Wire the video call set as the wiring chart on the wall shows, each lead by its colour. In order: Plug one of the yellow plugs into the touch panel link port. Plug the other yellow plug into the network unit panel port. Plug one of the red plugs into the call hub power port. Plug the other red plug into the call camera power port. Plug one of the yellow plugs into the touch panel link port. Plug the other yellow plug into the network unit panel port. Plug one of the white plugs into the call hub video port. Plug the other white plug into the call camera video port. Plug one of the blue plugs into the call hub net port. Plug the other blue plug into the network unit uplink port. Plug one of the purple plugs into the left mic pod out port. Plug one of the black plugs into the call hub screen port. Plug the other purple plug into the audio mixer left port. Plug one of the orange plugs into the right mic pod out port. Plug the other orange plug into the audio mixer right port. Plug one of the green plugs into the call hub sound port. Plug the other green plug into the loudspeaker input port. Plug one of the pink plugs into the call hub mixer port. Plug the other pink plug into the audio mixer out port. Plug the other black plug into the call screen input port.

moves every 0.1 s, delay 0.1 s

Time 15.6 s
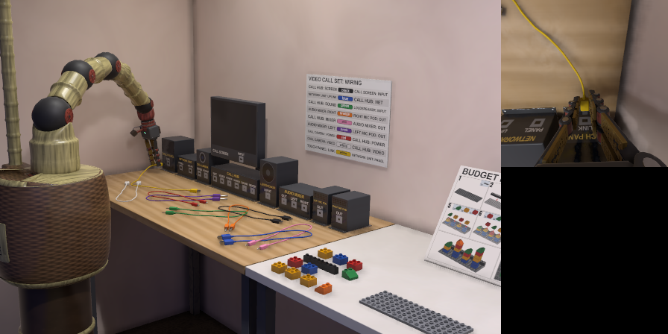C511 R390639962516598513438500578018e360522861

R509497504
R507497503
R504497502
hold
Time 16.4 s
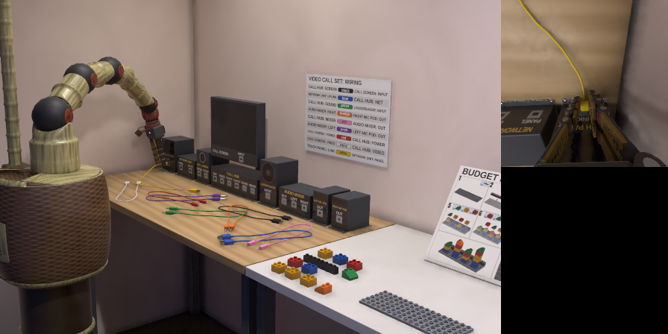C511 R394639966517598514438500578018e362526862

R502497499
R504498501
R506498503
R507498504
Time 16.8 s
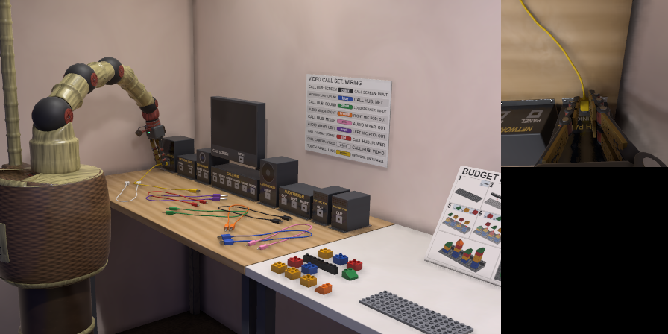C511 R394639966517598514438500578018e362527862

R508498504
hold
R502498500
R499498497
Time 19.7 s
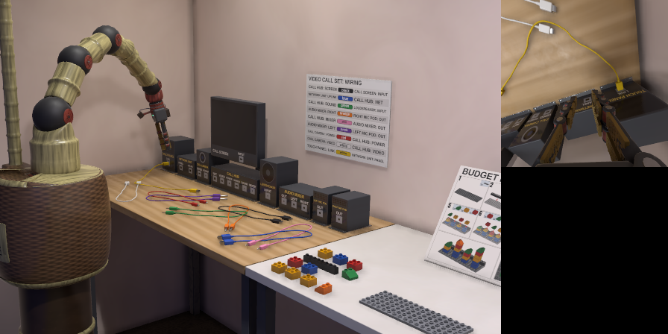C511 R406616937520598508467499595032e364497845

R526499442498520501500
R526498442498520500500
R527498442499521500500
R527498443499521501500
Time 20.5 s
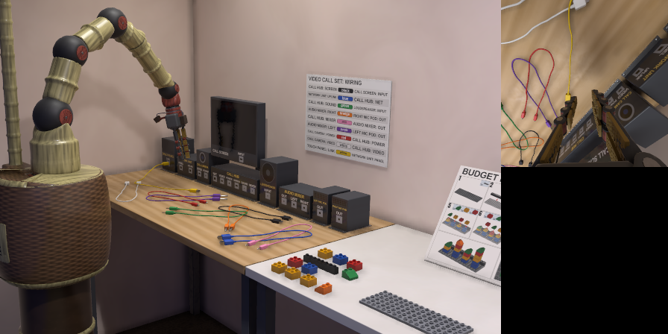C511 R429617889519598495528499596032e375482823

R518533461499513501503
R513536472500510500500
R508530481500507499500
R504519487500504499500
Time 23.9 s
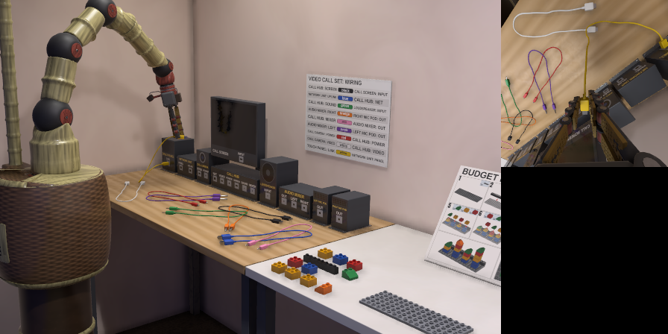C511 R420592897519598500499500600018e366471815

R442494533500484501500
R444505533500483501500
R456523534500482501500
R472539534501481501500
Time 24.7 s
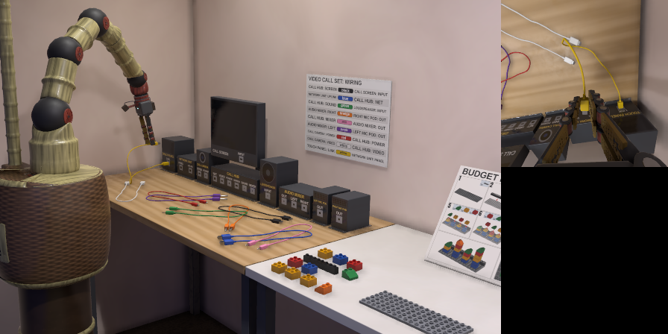C511 R391610925516598508450502586018e358484834

R523552517502491499500
R522544515502495499500
R521531513
R519519511
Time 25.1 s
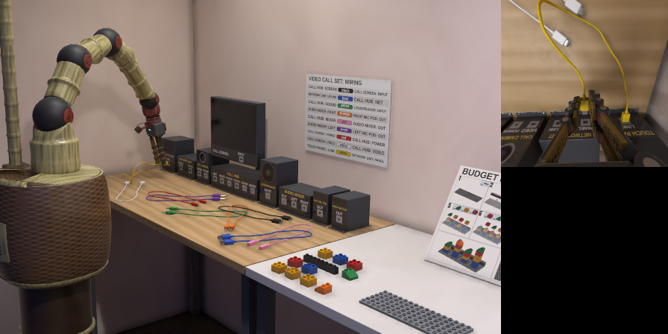C511 R400633934515598511438501578018e365501846

R516507510
R513501507
R508498504
hold
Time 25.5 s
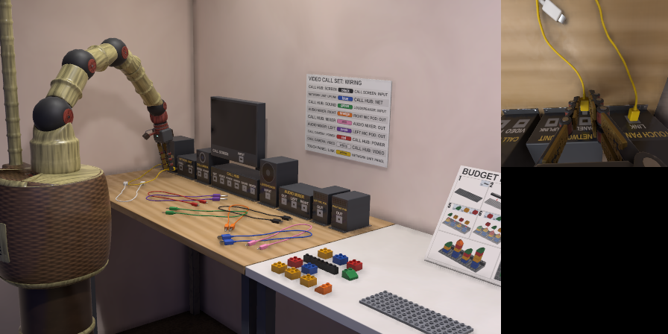C511 R407639939515598512438500578018e369509850

hold
R500499498
hold
hold
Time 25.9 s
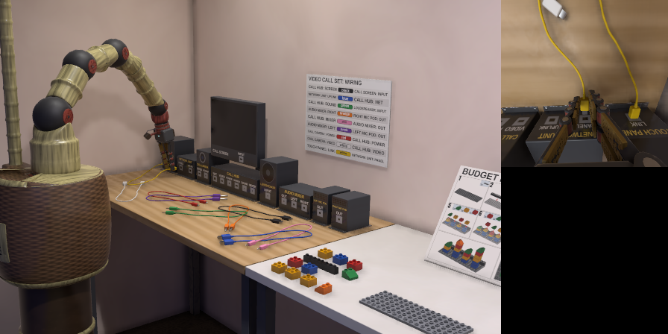C511 R408639940515598512438500578018e369509850

hold
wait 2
R505498503
R511498507501499500500
R512498507
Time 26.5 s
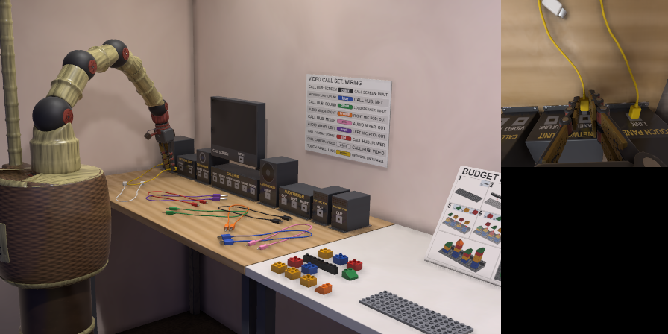C511 R409639941515598512438500578018e370510850

R509497505
R505497503
hold
hold
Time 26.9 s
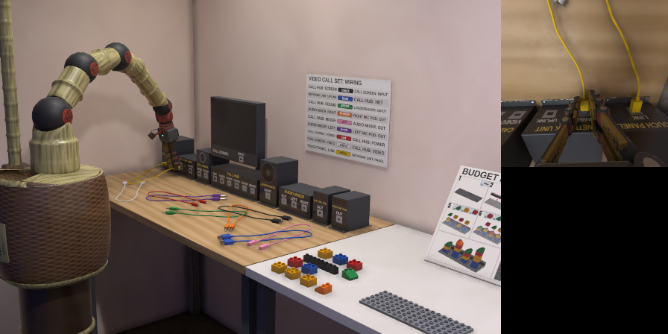C511 R412639943514598512437499578018e372513851

hold
R504498501
R506498503
R508498504
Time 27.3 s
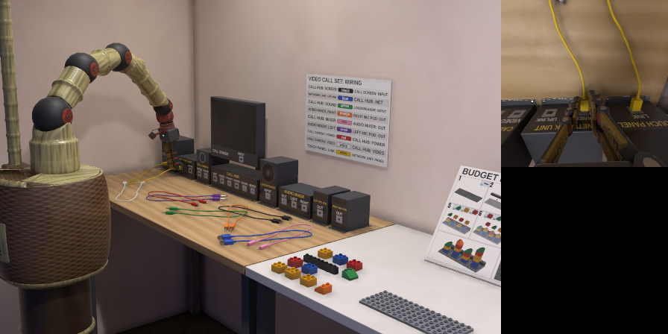C511 R412639944514598512437500578018e372513852

R509499505
hold
hold
R502499500
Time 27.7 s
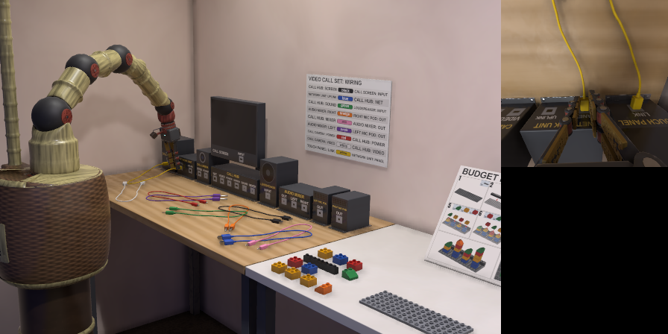C511 R413639944514598512437500578018e373515852

R499499498
R498498497
hold
R499498497
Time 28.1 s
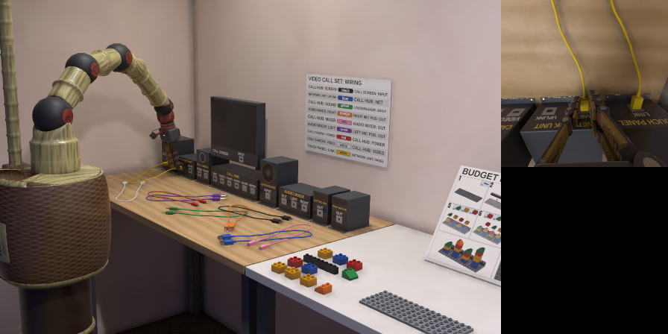C511 R413639944515598513437499578018e373513852

hold
hold
R500498498
R500498498500500500514
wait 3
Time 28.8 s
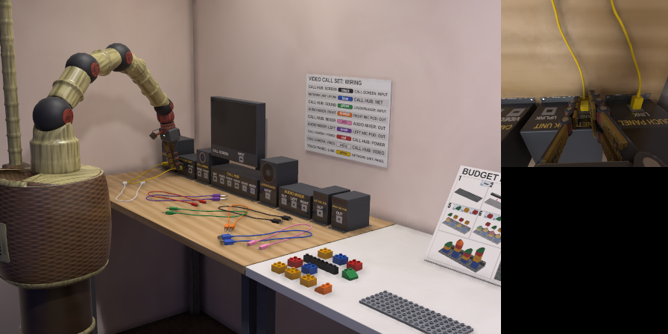C511 R413639944515598513437499578018e372513851

hold
hold
R500496499
R497484496
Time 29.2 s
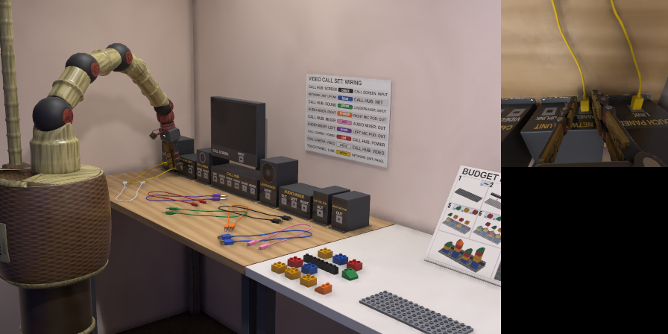C511 R413639944515598513437499578032e372513852

R494470492
R495457486500503500500
R500453478500506500500
R509460466500512501500
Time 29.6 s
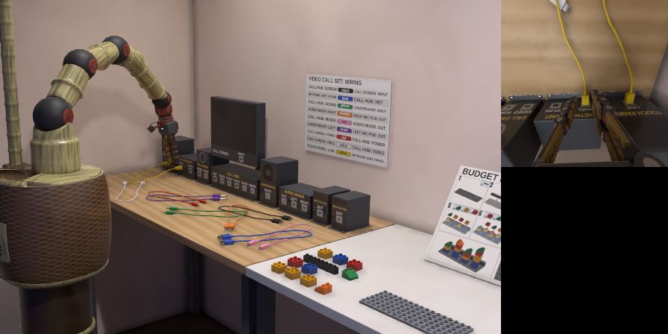C511 R412628941515598513438499579032e370504847

R516472453499517501500
R520486445499520501500
R520495441499522500497
R520499440499522500500
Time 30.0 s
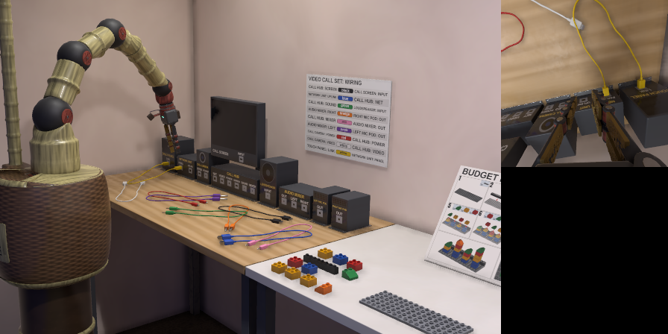C511 R418616923517598510458499591032e371489835

R520498440499522500500
R521498440499522500500
R521499440499523500500
R521499440499523500500
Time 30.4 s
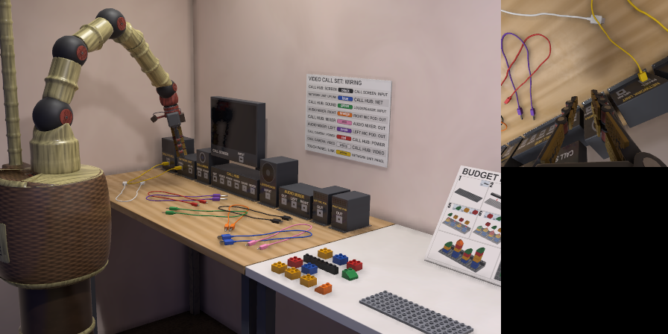C511 R427615897519598503489499599029e373481823

R522499439499522501500
R522499439499522501500
R521499440499522500500
R521499440499522500500
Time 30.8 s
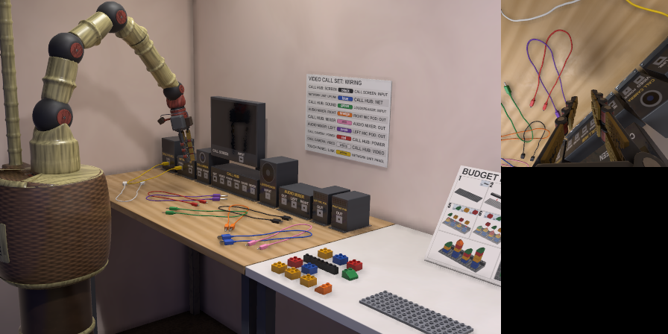C511 R436616872518598497523499597029e377476812

R521501440499522500497
R521512443499521500497
R519524448499519500500
R515534459499515500500
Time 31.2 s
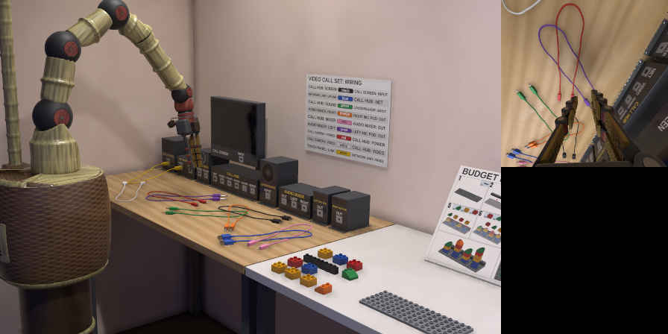C511 R445618847516598491552499585028e382475802

R510537470499511500500
R506530480499508499500
R504521487499505499500
R502510493
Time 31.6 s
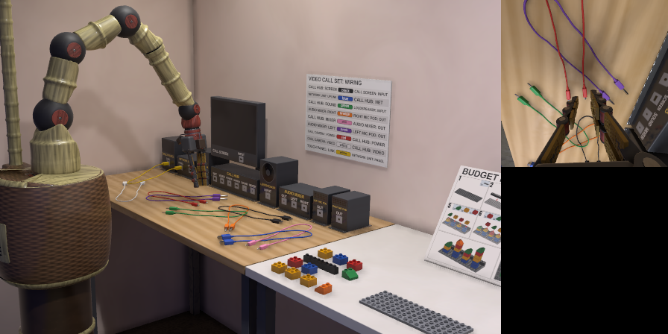C511 R451632833513598487567500574026e391482801

R500504497
hold
hold
hold
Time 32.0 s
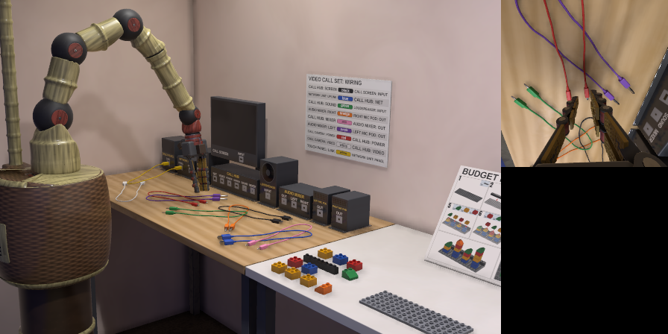C511 R451636832514598487568500573026e392484802

hold
hold
R500499499
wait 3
R503510499501497500495
R506521499501494500500
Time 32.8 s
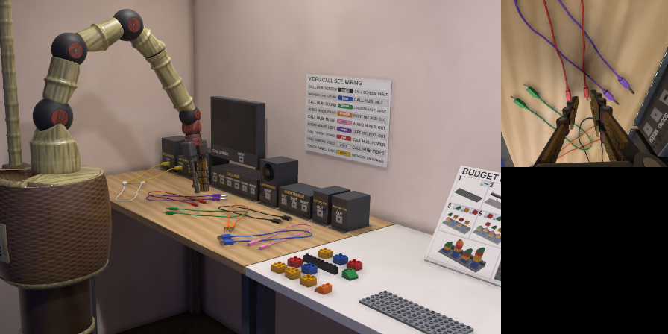C511 R451636832514598487568500573026e393484802

R505524499500495500500
R501518500
R495510503
R491504505
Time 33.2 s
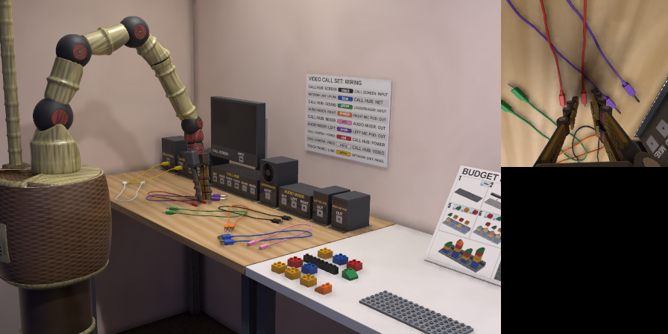C511 R454645832514598488563501577023e397490805

R492501504500499499479
hold
R498501499
hold
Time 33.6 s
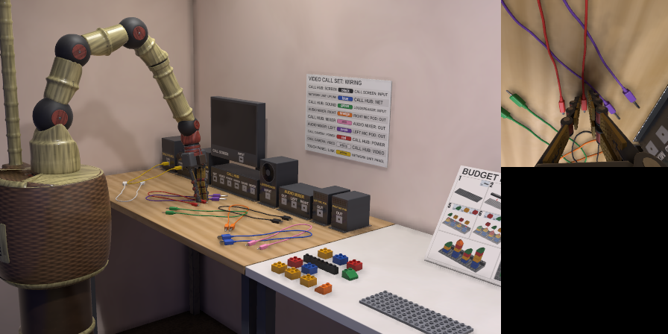C511 R451646834516598488563499578012e396491806

hold
hold
R499499498
R499490498
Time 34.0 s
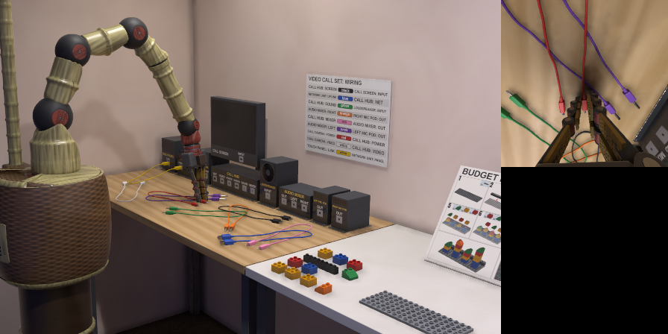C511 R451646834516598488563499578011e396491806

R499482499
R500484499
hold
R500499499
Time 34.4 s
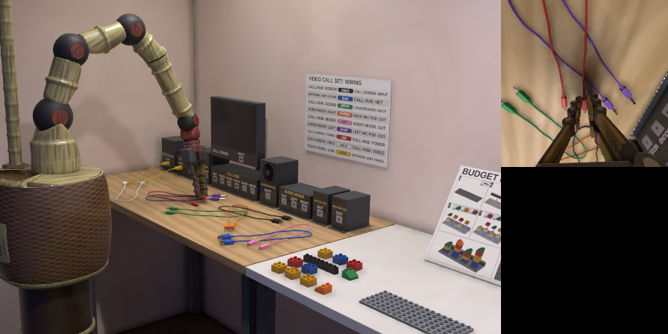C511 R451641834516598488563499578011e394487804

hold
hold
hold
R499482499
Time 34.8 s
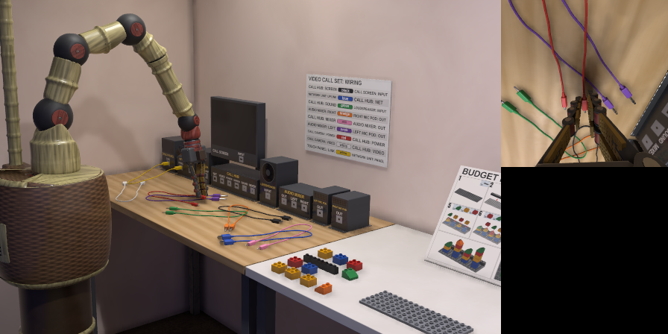C511 R451642834515598488563500578011e394487804

R498465500500499500500
R491452506500493500500
R482447513500486501500
R475442519500481501500
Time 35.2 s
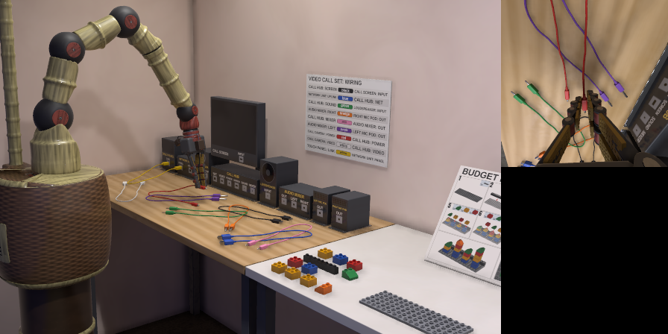C511 R450629835516598489559499581011e388479800

R471440522499477500500
R470438523499474501500
R471436522499472501500
R474435519500471501500
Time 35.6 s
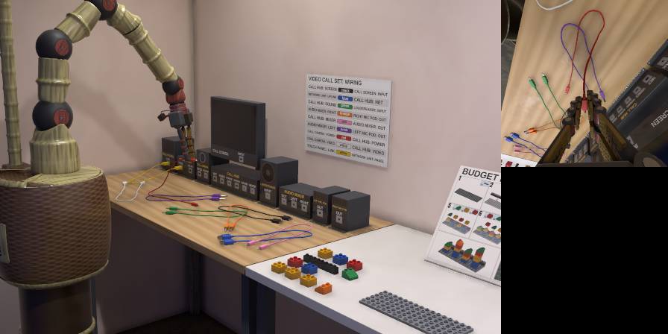C511 R438604844520598494529499596011e370465792

R477434517500469501500
R480432515499467501500
R482432513499466501500
R484432511499465501500
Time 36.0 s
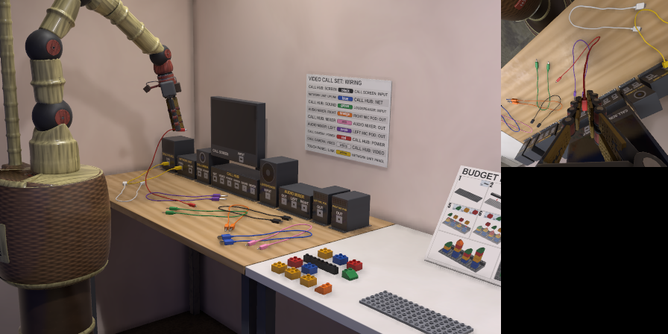C511 R427576852520598503483500599011e355455780

R485432511499465501500
R486432511500465501500
R487433510500467501500
R489435507500473500500
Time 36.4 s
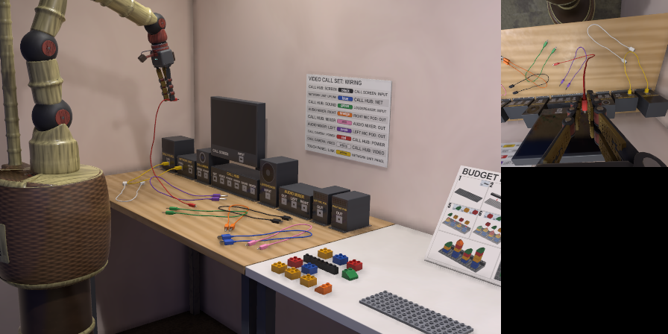C511 R420544857515598513432500573011e345449769

R492437505500480500500
R496441502500488500500
R498445500500494501500
R500448499
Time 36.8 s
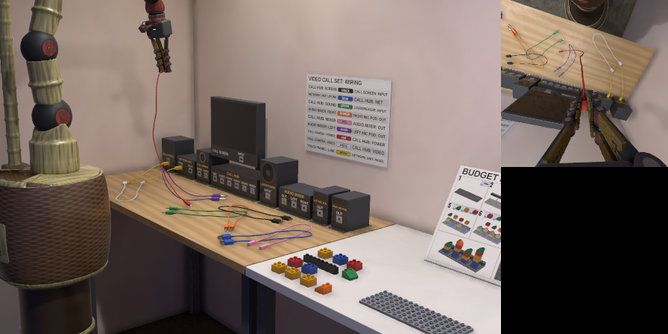C511 R417518860511598517415500553011e344448767

R500449499
R500451499
R500453498
R500462498
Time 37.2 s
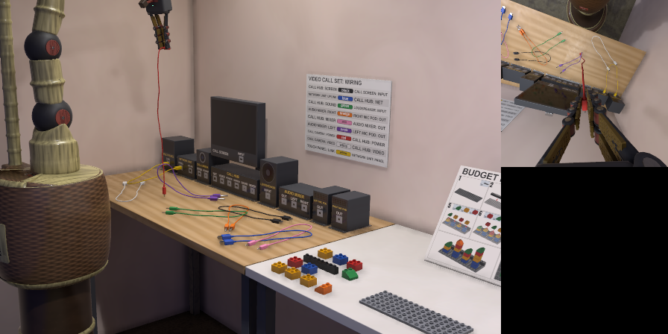C511 R417499860510598517415500552011e344447768

R500473497
R501490493
R503501488500499500500
R506504479500497500500
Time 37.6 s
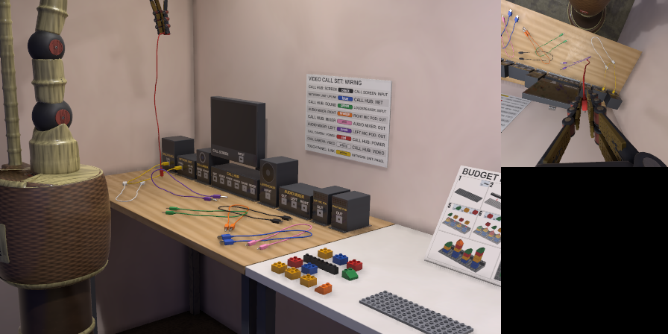C511 R417488859510598517415500552011e346447769

R509500470500496499500
R511498466499496499500
R511497465499496500500
R511499465499495500500
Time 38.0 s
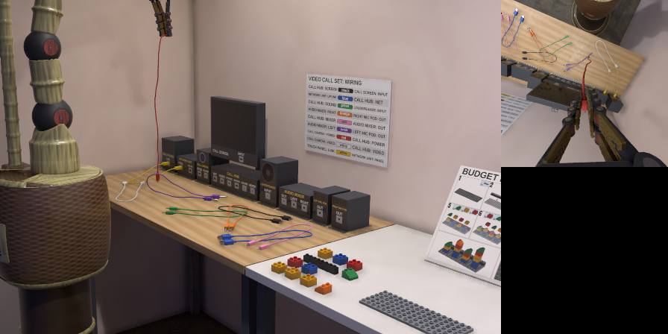C511 R420489848510598518412500548011e342447764

R512499462499495500500
R514498453499494499500
R516498444499493499500
R519498437499492500500
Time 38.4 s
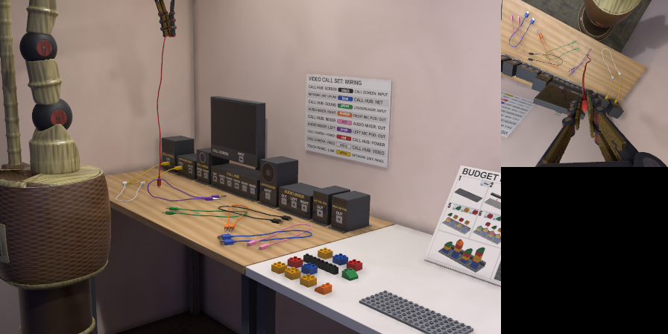C511 R426489832508598518408500540011e338446760

R521499434499491500500
R520500436498492499500
R518500441498493499500
R515499450498493500500
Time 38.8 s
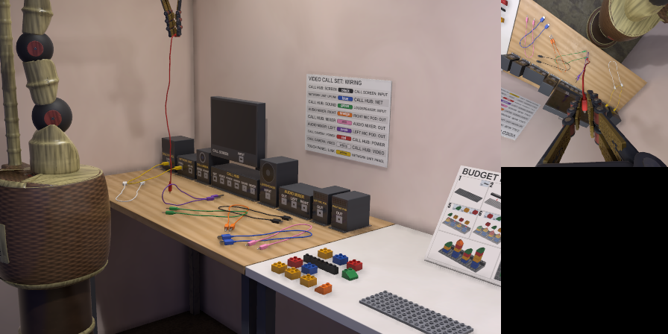C511 R435489805505598520404500528011e335446759

R512499458498494500500
R510499463498495500500
R509501465498496499500
R509510467499496499500
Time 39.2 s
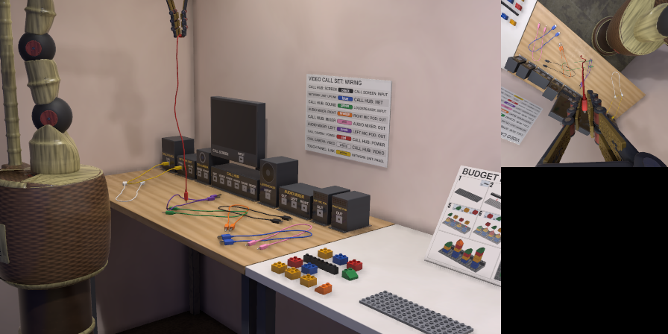C511 R441489786503598520402500519011e338446759

R508521470499496500500
R507529477499497500500
R504530485
R501518493
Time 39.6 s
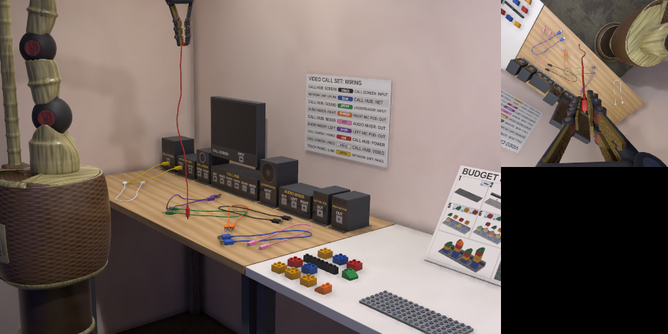C511 R445498773503598520401500513011e341447759

R498505498
R497498500
hold
hold
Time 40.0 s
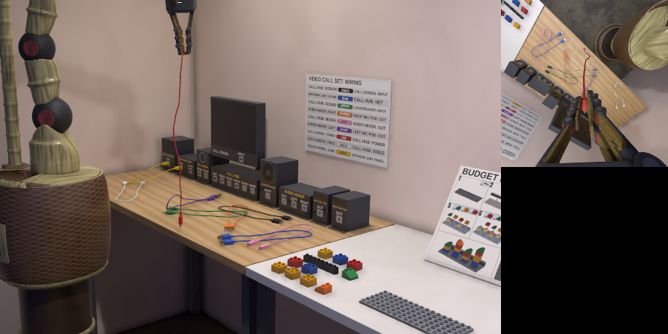C511 R446503772503598519401500513011e340447759

hold
hold
R500510510
R502522521500501500500
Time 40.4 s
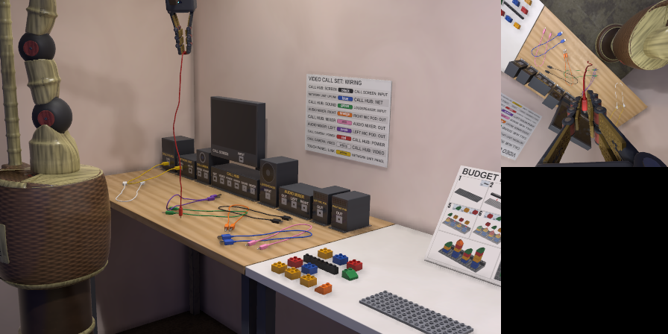C511 R446503772503598519401500513011e340447759

R503533531500502500500
R504539536500503500500
R504543539501503499500
R504545541501503499500
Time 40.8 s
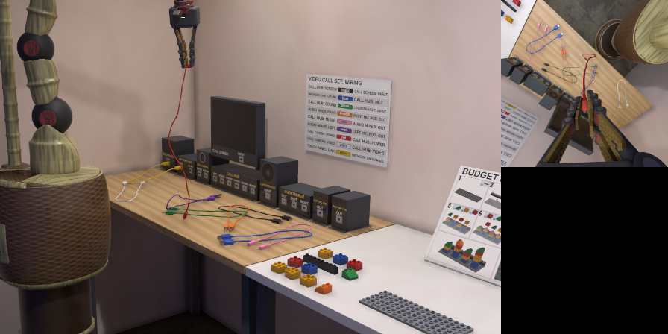C511 R448517784503598518401500516011e342448760

R504546540501504499500
R505547540501505499500
R505548540502506500500
R504550539501507500500
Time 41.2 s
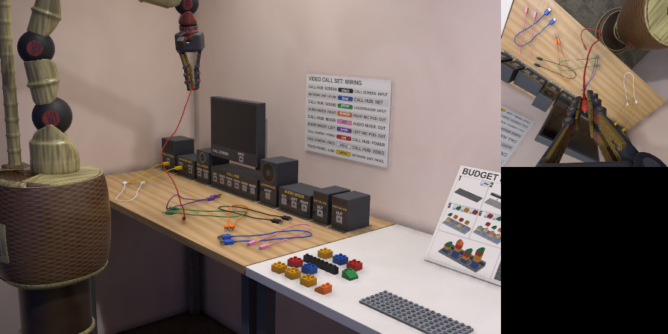C511 R450538802504598518402500522011e348449762

R504552538501508499500
R504553537501509499500
R504554536502511499500
R504556535502513499500
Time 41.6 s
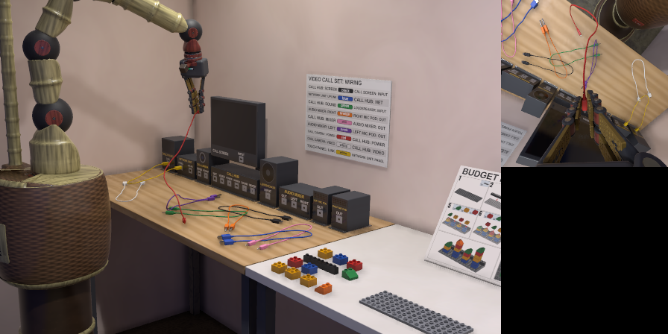C511 R452561819506598517406500533011e359453768

R503558534501514499500
R503558534501515499500
R503558534501515499500
R504558534502515499500
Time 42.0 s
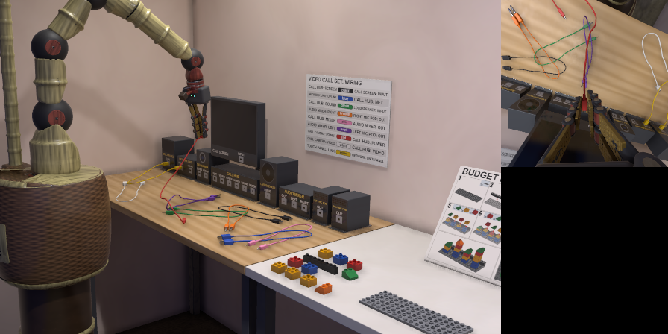C511 R454586834510598515415500552011e372460779

R504559534502515499500
R504559533501515500500
R505557532501514500500
R506555531502512499500
